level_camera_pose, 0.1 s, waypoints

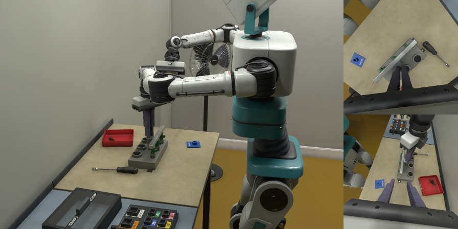R -24 607 1721, -13 82 -56, -98 0 22, 44. L -96 704 1552, 0 100 0, -75 0 -66, 7. Base. Camera 1588, 0 37 93, 100 0 0
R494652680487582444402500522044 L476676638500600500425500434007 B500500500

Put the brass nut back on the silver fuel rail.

L476676638500600500425500434017
